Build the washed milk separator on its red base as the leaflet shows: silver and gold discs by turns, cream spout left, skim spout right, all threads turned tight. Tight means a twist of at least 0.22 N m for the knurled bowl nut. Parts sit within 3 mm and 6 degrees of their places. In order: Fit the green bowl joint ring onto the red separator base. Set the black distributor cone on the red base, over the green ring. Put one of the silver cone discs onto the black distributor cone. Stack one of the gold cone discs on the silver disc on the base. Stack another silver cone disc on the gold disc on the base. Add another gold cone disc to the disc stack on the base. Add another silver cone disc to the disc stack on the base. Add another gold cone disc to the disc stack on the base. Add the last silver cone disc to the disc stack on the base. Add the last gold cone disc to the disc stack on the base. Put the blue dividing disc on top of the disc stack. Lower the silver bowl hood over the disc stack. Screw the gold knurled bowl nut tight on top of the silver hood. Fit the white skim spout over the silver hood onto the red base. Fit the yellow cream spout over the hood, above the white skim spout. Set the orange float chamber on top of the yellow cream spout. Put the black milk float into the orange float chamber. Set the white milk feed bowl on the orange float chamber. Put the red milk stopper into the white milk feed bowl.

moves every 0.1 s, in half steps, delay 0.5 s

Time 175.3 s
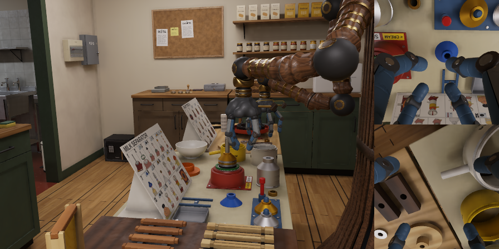C511 R600610727501600500401501485148t500416679i584500679m500584679r417500679e677568664 L550592570500600500555500417045t500532679i532500679m500468678r468501679e599510479

L519550407
L521552408
L519554411
L517556419
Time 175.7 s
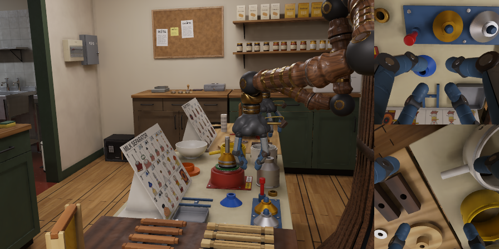C511 R600610727501600500401501485148t500416679i584500679m500584679r417500679e677568664 L554604550500600500555500417045t500532679i532500679m500468678r468501679e615507470

L512562443
L506564470
L505552491
L502532501
